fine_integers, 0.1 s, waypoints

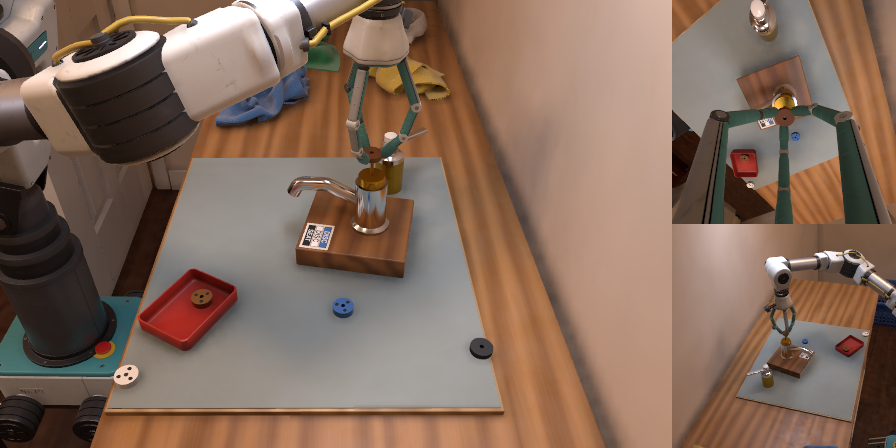R 650 -121 190, -1 0 -100, 51 -86 0, 23, tips 0 -16 198, 16 9 199, -17 10 199. Base. Camera 608 -860 654, -1 77 -63, 100 1 -1
64956,-12145,19035,-30309,-8241,81,2322,0,-1630,19813,1563,948,19903,-1683,974,19916,0,0,0

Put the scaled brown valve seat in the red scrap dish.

63328,-13194,20248,-30312,-8302,115,774,0,-307,19397,-249,-56,19239,126,-269,19160,6,-89,1
